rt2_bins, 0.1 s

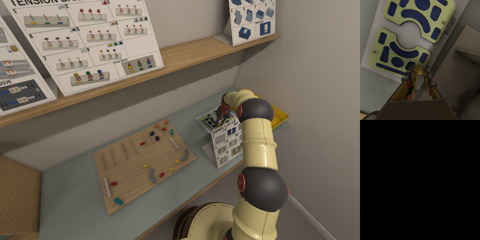R 750 19 65, 0 0 -100, -29 -96 1, 18. Base. Camera 57 207 904, 62 12 -77, 19 -98 0

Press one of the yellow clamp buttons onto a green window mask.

0 128 128 125 128 128 128 238 128 128 128
